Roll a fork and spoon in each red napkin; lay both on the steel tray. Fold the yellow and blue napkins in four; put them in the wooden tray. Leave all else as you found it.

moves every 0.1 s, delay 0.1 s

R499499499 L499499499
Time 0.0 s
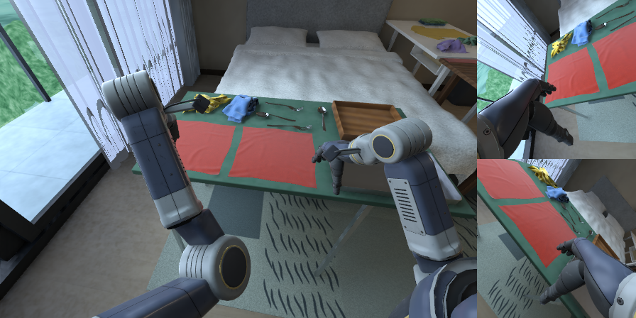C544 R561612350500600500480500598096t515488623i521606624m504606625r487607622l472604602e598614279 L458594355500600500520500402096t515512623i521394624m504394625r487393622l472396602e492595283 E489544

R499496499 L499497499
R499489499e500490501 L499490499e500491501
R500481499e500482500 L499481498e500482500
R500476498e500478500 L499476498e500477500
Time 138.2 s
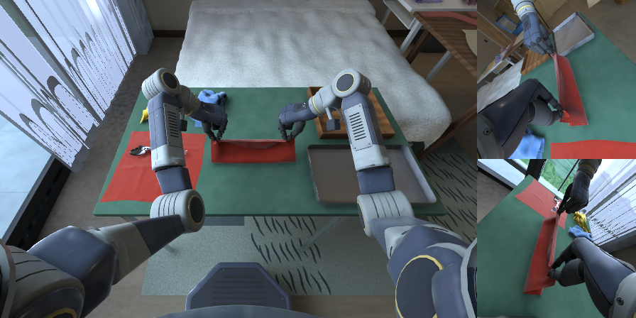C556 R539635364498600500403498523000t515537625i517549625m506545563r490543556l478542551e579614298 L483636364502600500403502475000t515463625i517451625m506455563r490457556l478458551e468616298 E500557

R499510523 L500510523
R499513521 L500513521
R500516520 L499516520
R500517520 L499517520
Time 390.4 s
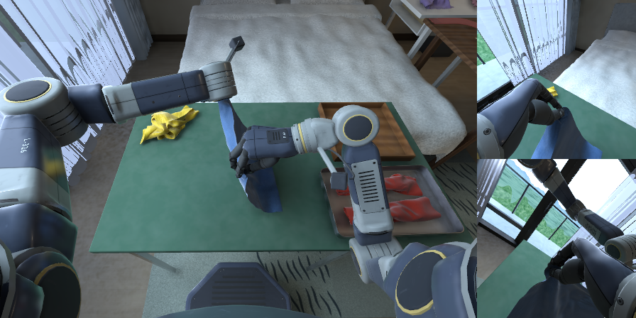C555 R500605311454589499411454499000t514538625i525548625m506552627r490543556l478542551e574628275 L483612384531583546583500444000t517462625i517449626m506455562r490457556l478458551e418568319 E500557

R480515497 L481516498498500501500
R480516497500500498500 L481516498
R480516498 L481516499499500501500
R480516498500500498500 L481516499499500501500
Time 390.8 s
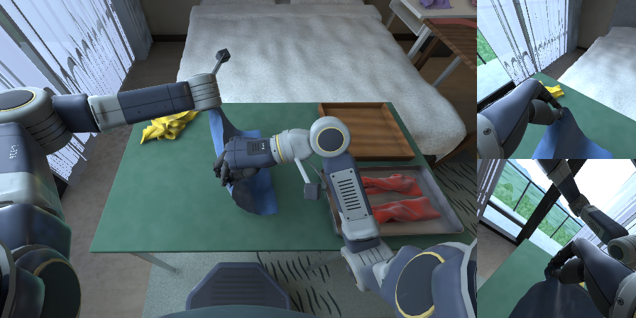C555 R492611309456590499410456499000t514538625i525548625m506552627r490543556l478542551e571630273 L474618382530584544583500444000t517462625i517449626m506455562r490457556l478458551e411570315 E500557

R480516498500500498500 L482516498e479499487
R480516497500500498500 L481515498499500501500e480497487
R480516497500500498500 L481516498498500501500e480499486
R480516497500500498500 L481516498e480500485
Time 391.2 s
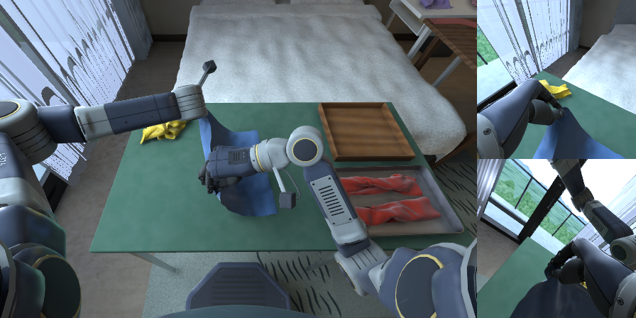C555 R483618307459591500409459499000t514538625i525548625m506552627r490543556l478542551e569631272 L466624380529585543583500444000t517462625i517449626m506455562r490457556l478458551e405572311 E500557

R480516498500500498500 L482516498e481499485
R482515498 L484514499499500501500e483499486
R484513498500499499500 L486513499e484500486
R488510499 L489510500e485499487
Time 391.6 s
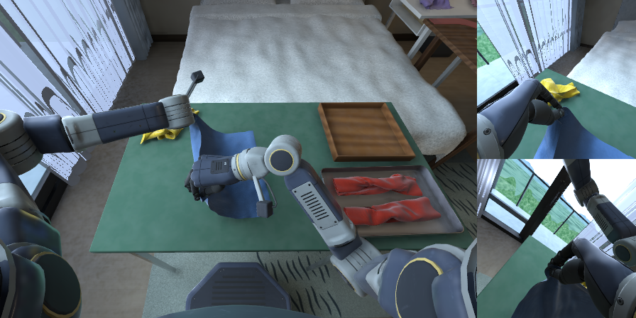C555 R475624306461592500408461499000t514538625i525548625m506552627r490543556l478542551e567631272 L458630379528586542583500444000t517462625i517449626m506455562r490457556l478458551e401574307 E500557

R492508500500500499500 L493508501499500500500e488497490
R496506500 L497505501
R499503501
hold
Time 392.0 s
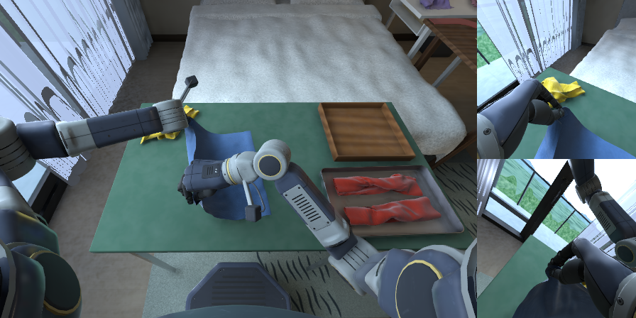C555 R472626305462593500407462499000t514538625i525548625m506552627r490543556l478542551e567631273 L455632378528587541583500444000t517462625i517449626m506455562r490457556l478458551e399574306 E500557

hold
hold
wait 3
R503502502 L505502503
R507503502500499500500 L509503504
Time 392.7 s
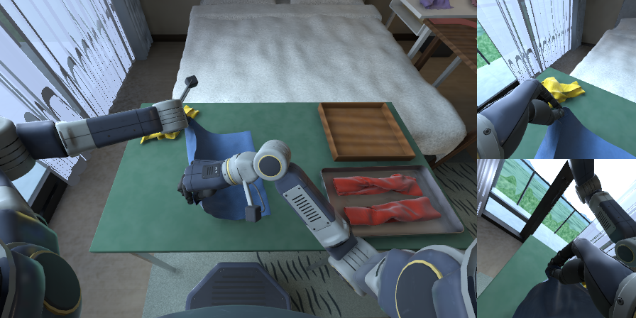C555 R473626305462592500408462499000t514538625i525548625m506552627r490543556l478542551e567631272 L456632378528587541583500444000t517462625i517449626m506455562r490457556l478458551e400574306 E500557

R511504503500499501500 L514503505499499501500
R515505504500498501500 L519503505
R518505504500498501500 L523503506499499501500e511498509
R520505503500498501500 L525503507e514496511
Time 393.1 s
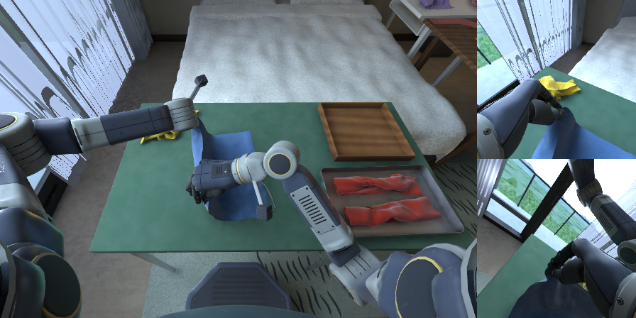C555 R479627306460592499408460497000t514538625i525548625m506552627r490543556l478542551e566632266 L463633379527587541583500445000t517462625i517449626m506455562r490457556l478458551e406576311 E500557

R521506503499498501500 L526504507499499501500e515497511
R521507504499498501500 L526505507e516498510
R521508505500498501500 L525506507498499501500
R521509505500498501500 L524507507
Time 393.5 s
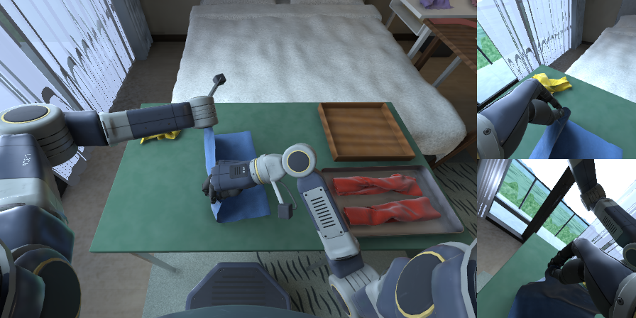C555 R488629307458591498409458496000t514538625i525548625m506552627r490543556l478542551e564634259 L473634382525588540584500446000t517462625i517449626m506455562r490457556l478458551e416576317 E500557

R521511505500498502500 L523509506498499501500
R522513506499498502500 L522510506498499501500
R522513506499498501500 L523511506498499501500e518499507
R521513506500498501500 L523512507499499501500e517498506
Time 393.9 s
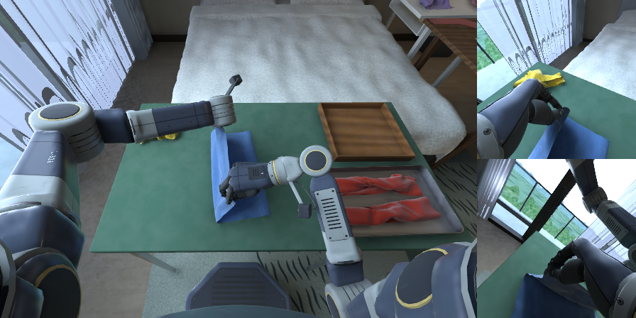C555 R498634308455589497411455494000t514538625i525548625m506552627r490543556l478542551e561634254 L483638383523590537585500447000t517462625i517449626m506455562r490457556l478458551e427579321 E500557

R521514506500498502500 L522512507499499501500
R520515505 L521513506498499501500
R520516506500499502500 L521513506498498501500
R520516506500499502500 L520514506498498501500
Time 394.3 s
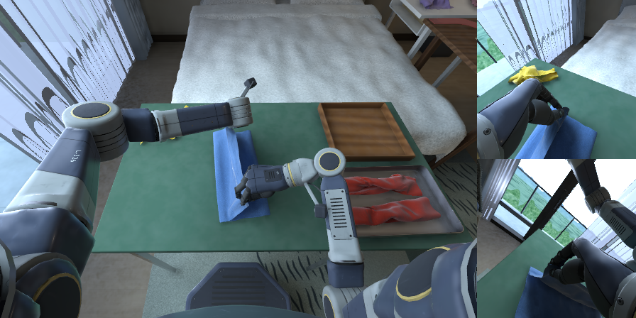C555 R507639310453588496412453492000t514538625i525548625m506552627r490543556l478542551e558634251 L491642385521591536586500449000t517462625i517449626m506455562r490457556l478458551e438581323 E500557

R519517505499498502500 L519515506498499501500
R518518505499498502500 L519515506498499501500
R518519506500499502500 L519516506498498501500e519499501
R517519505500499502500 L518516506498498501500
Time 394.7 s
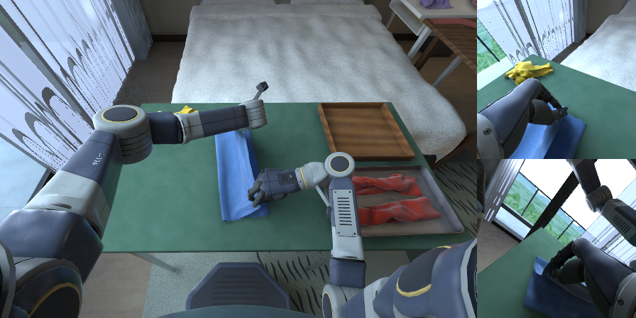C555 R515647311450586495414450491000t514538625i525548625m506552627r490543556l478542551e558634251 L499648387519592534587500451000t517462625i517449626m506455562r490457556l478458551e449583323 E500557

R515517505 L516516505498499501500
R513515505500500501500 L514515505498500501500
R509513504500500501500 L511513505
R506510503 L508510505
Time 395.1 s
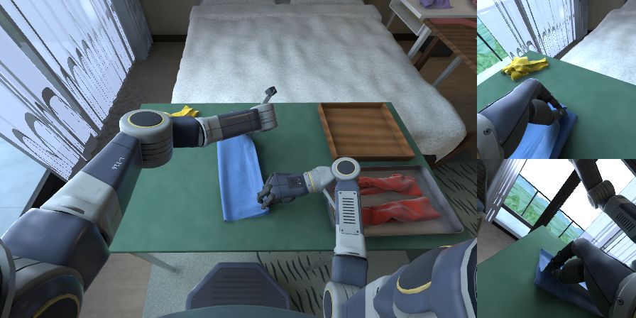C555 R521653312448585495415448491000t514538625i525548625m506552627r490543556l478542551e558634252 L504653388517593532587500451000t517462625i517449626m506455562r490457556l478458551e458586321 E500557

hold
R500503503 L502504503499500500500
hold
hold
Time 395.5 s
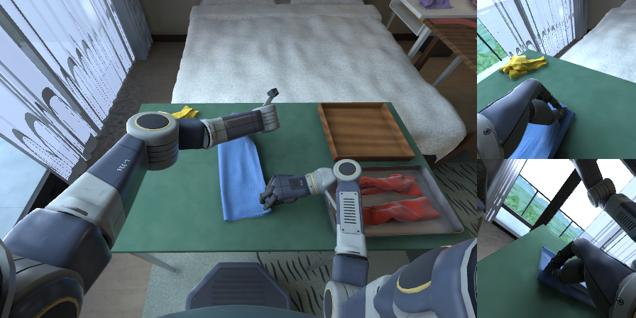C555 R522654312448585495415448491000t514538625i525548625m506552627r490543556l478542551e558634252 L505654388517593531587500451000t517462625i517449626m506455562r490457556l478458551e459586321 E500557

hold
hold
hold
R499502502
L502503503
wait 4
R499503502 L502505504
R500504502 L503507504498499501500
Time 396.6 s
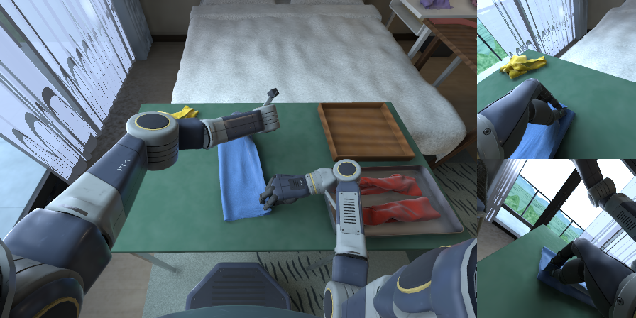C555 R522654312448585495415448491000t514538625i525548625m506552627r490543556l478542551e558634252 L505655388517593531587500451000t517462625i517449626m506455562r490457556l478458551e459586321 E500557

R500505502500500499500 L504508504
R500507502500500497500 L504509504497499501500
R499507503500499497500 L504510505497498501500
R499507503501499498500 L505510505497498501500
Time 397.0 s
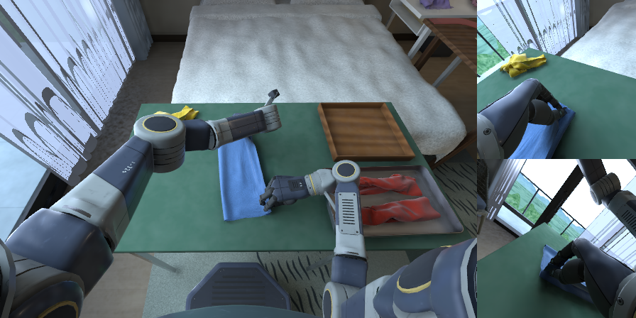C555 R522656312451587495414450491000t514538625i525548625m506552627r490543556l478542551e558634252 L506657388515595528588500453000t517462625i517449626m506455562r490457556l478458551e464587320 E500557

R500506503501500498500 L504509505497499501500
R500505502 L503507505
R499503502500500499500 L503505505
hold
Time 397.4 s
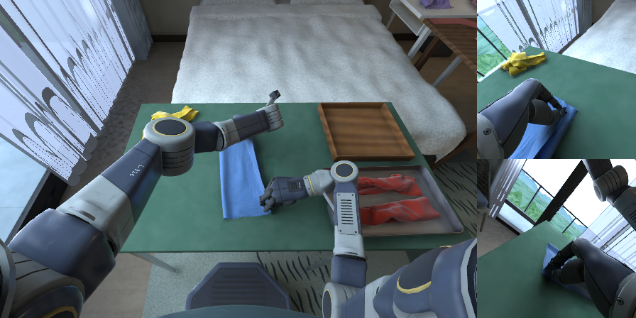C555 R523658312453588495413452491000t514538625i525548625m506552627r490543556l478542551e557634251 L506659388514595526589500454000t517462625i517449626m506455562r490457556l478458551e467587319 E500557

hold
hold
hold
R501501503t504529488 Lt501475489i504523489
R502501503t503519492i497496498m499493495r500499502l500499501 L504503505t500484493i502513494m500501503r500501502l500500501
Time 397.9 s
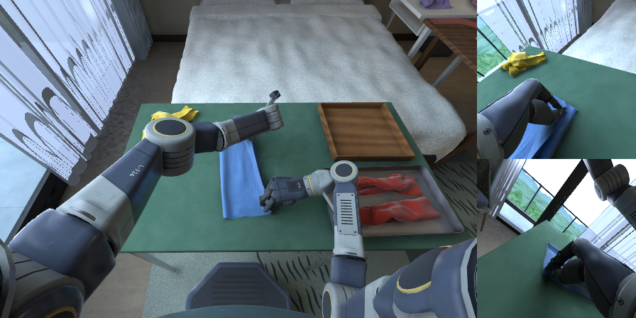C555 R523658312453588495412453491000t514538625i525548625m506552627r490543556l478542551e558634252 L506659388514595526589500454000t517462625i517449626m506455562r490457556l478458551e467587319 E500557

R502501503t501500498i499509501m500507498r500498506l501498505 L505503505t499501498i500495499m500501506r500502506l501501503
R502500503t501489499i499518501m500515499r500499506l501497506 Lt498512499i498483500m500501510r500503507l500502505
R502500503t501485500i500518501m500516500r500499504l501499506 L504503504t498514500i498483500m500499505r500501507
R501501503i499513499r500500502 L504503505m500499503
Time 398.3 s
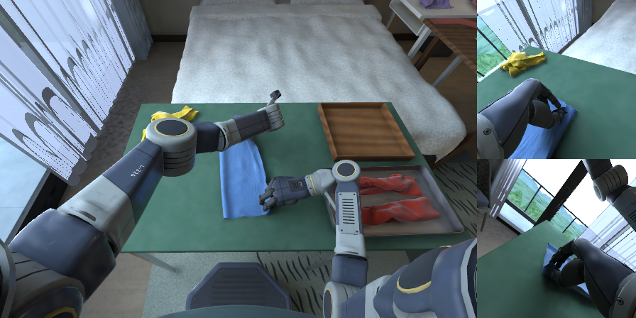C555 R524657312453588495412453491019t515530624i524564626m506565625r490541562l479539557e558634252 L507659388514595526589500454010t515470624i515436625m506456571r490460563l478460556e468587319 E500557

R501501503t500495500i499505499m500504500r500500502l500500502 L505503505t500505500i500496500m500500502r500500502l500500502
R502500503r500500502l500500502 Lt500501500m500500502r500500501
R502500503m500499500r500500502 L505503504m500501501l501500502
R501501503r500500502 L504502505m500501501l501501502
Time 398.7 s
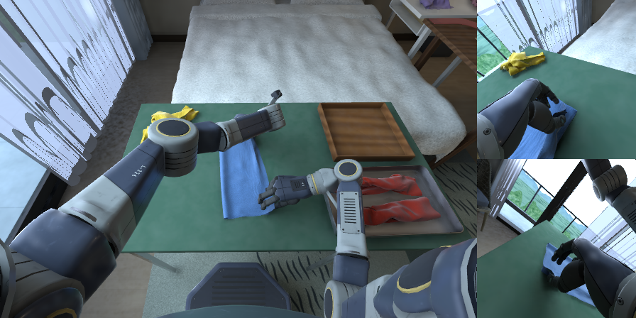C555 R525657312453588495412453491028t515525624i523568625m506569625r490541565l478539560e559634252 L507658388514595526589500454017t515475624i515431625m507455573r490460566l478460558e469587318 E500557

R500501502 Ll501500501
R500501502r500499501 Ll500500501
hold
hold
R502501503 L503499504
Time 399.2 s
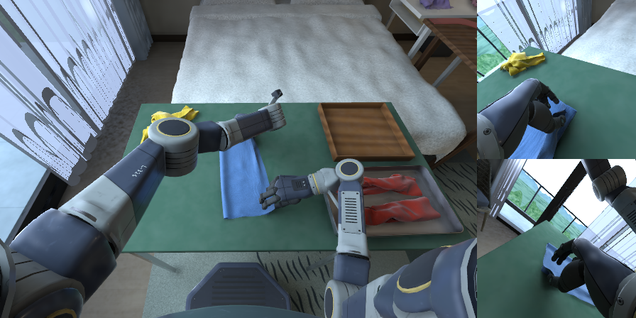C555 R526656312453588495412453491028t515525624i523568625m506568625r490540566l478539560e559634253 L508658388514595526589500454016t515475624i515431625m507456574r490460566l479461559e469587318 E500557

R506499504500500499500 L503492504499501501500
R510497504499500498500 L502485503499503501500
R513495505499502497500 L500481501499504501500e470484513
R513490508498507496500 L492478497500507500500e455482515
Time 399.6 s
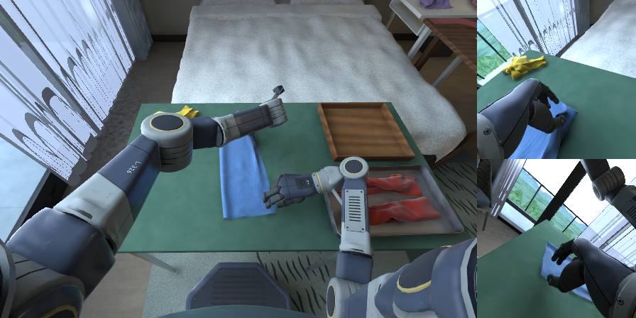C555 R530654313455589495411455493028t515525624i523568625m506568625r490540566l478539560e560634254 L507651388514596525587501451016t515475624i515431625m507456574r490460566l479461559e464583321 E500557

R512486509497512494500 L484479491500511500500
R512485510496514493500 L479478489500513499500
R512484510496514493500 L480478488500513499500
R512484511496514493500 L481478487499513500500
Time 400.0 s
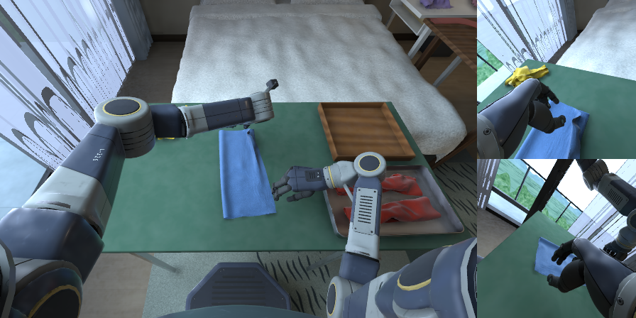C555 R536647317463593499408464512028t515525624i523568625m506568625r490540566l478539560e561634254 L500640382518595524577501437016t515475624i515431625m507456574r490460566l479461559e443578324 E500557

R512485511496515493500 L482479487499513500500e450481496
R510487512496515494500 L481483487500512499500e452482493
R507489514495515496500 L480489487500512499500e455485490
R504492516494515498500 L479495487499512500500
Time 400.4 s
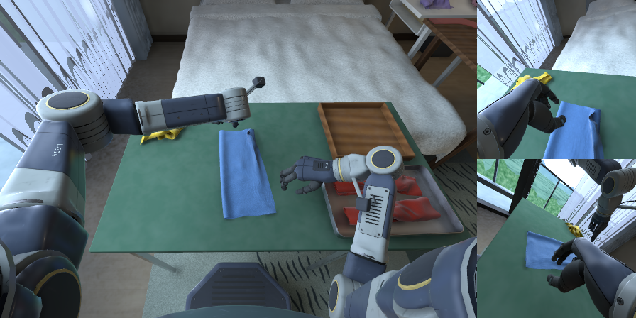C555 R541641321472596500410474536028t515525624i523568625m506568625r490540566l478539560e562634255 L491632375523595520564501423016t515475624i515431625m507456574r490460566l479461559e425573321 E500557

R502494517494516499500 L478499487499511500500
R502495517494516500500 L479502486499510500500
R502495517494516500500 L479502486500511500500e461491480
R501495517494516500500 L478502486500511500500e462488478
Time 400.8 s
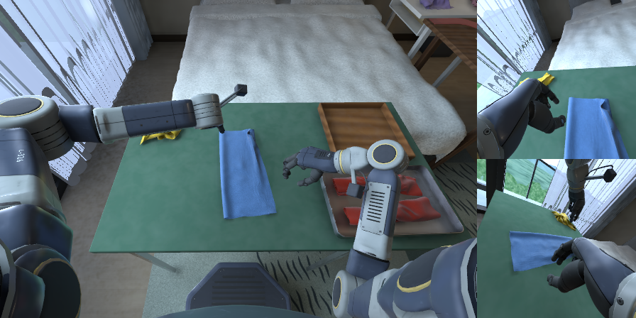C555 R542638328472596497422479558028t515525624i523568625m506568625r490540566l478539560e564634257 L481631368525595516551501414016t515475624i515431625m507456574r490460566l479461559e410572314 E500557

R501496517494516500500 L478502486499510500500
R501496517494516500500 L478502486499510500500
R501496517494516500500 L478502486499511500500
R502495517494516500500 L478502486500511500500e466486468
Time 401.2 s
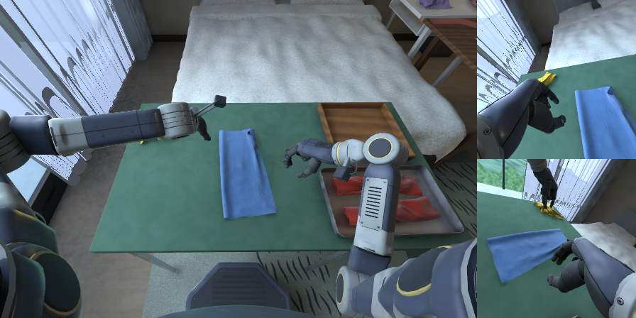C555 R542636334472596495438486577028t515525624i523568625m506568625r490540566l478539560e567633260 L472631361528595511536500407016t515475624i515431625m507456574r490460566l479461559e397569304 E500557

R502495518494516500500 L478502486500511500500
R502496517494517500500 L477502486499511500500
R502496517494516500500e502500499 L478502486499510500500
R501496515494514500500 L480502488500509500500
